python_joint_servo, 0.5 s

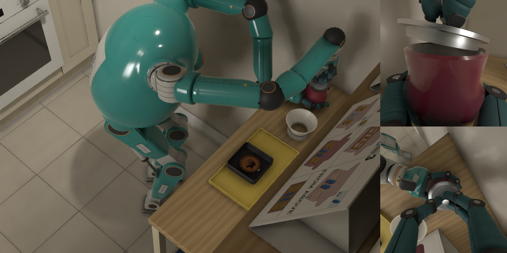R joints 119 48 -70 70 -79 94 -150, 608 -92 128, 3 14 -99, 94 33 8, 2, tips 0 -10 145, 12 7 145, -12 12 147. L joints 137 3 -137 87 -152 80 62, 646 -94 38, 99 -9 -5, -9 -100 -1, 50, tips 0 38 144, 12 -29 145, -12 -29 145. Torso joints 393. Base. Camera 153 -1380 1516, 0 61 -80, 100 3 2
right.servo_j([2.080, 0.845, -1.224, 1.223, -1.376, 1.632, -2.614])
right.gripper.move(0.002)
right.move_thumb(0.000, -0.010, 0.145)
right.move_index(0.012, 0.007, 0.145)
right.move_middle(-0.012, 0.012, 0.147)
left.servo_j([2.391, 0.055, -2.398, 1.518, -2.651, 1.388, 1.082])
left.gripper.move(0.050)
left.move_thumb(0.000, 0.038, 0.144)
left.move_index(0.012, -0.029, 0.145)
left.move_middle(-0.012, -0.029, 0.145)
torso.move(0.393)
base.move(0.000, 0.000, 0.000)

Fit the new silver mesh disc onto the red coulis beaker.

right.servo_j([2.093, 0.828, -1.250, 1.229, -1.409, 1.649, -2.599])
right.gripper.move(0.000)
right.move_thumb(0.000, -0.004, 0.143)
right.move_index(0.012, 0.006, 0.144)
right.move_middle(-0.012, 0.003, 0.144)
left.servo_j([2.392, 0.057, -2.397, 1.519, -2.650, 1.386, 1.082])
left.gripper.move(0.035)
left.move_thumb(0.000, 0.016, 0.139)
left.move_index(0.012, -0.014, 0.142)
left.move_middle(-0.012, -0.013, 0.141)
